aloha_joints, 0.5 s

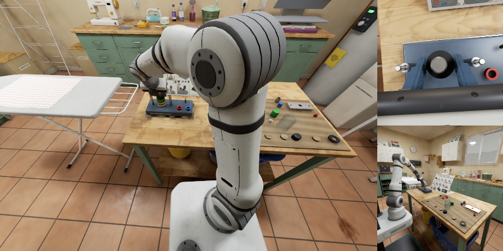R joints -37 14 103 -30 44 -118, 557 273 119, 50 -7 -87, -12 -99 1, 43. Torso joints 321. Base. Camera 0 147 527, 63 -3 -77, -5 -100 0
[-0.640, 0.250, 1.800, -0.525, 0.770, -2.066, 0.39, 0.321, 0.000, 0.000, 0.000]

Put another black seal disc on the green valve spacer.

[-0.640, 0.253, 1.823, -0.538, 0.740, -2.055, 0.30, 0.321, 0.000, 0.000, 0.000]
